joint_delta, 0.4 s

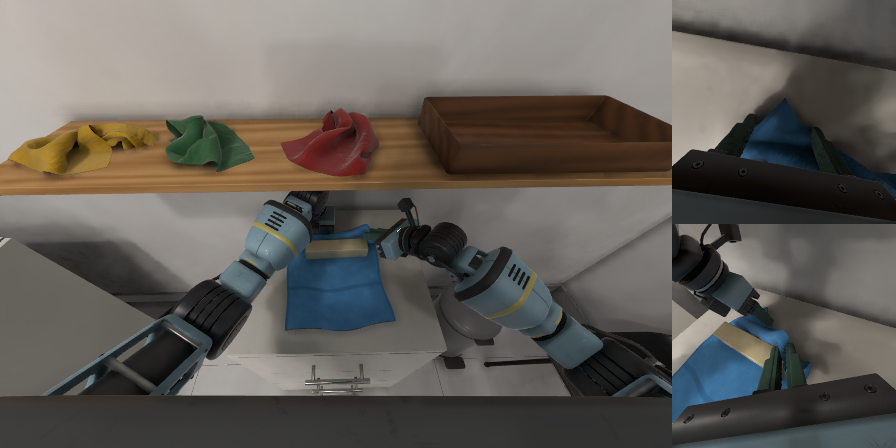R joints 57 34 -46 104 -137 46 4, 577 -96 834, 59 57 -57, 69 -73 -1, 8. L joints 71 -6 -31 57 12 -85 26, 647 58 767, 28 -2 -96, -5 -100 0, 75. Torso joints 418. Base. Head 0 49. Camera 185 0 1323, 66 0 -75, 0 -100 0

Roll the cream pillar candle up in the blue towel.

R501500500499501500499499 L502498503489504506497490 E500499
